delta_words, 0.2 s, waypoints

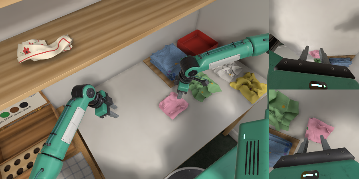R 187 827 555, -6 100 1, -28 -1 -96, 44. L -145 777 428, 46 88 8, -17 0 99, 38. Base. Camera 938, -5 81 58, 100 7 0

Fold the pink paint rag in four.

R left 8 down 4 away 4 ccw 9 L right 0 B500500500
